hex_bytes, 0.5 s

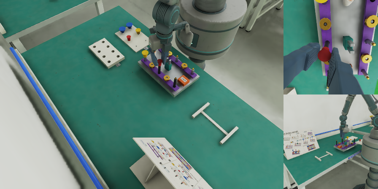R 70 689 627, 0 100 -1, 94 1 33, 23. Base. Camera 1652, -3 84 54, 100 3 0

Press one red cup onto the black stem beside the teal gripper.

80180D872800800800FEA800800800
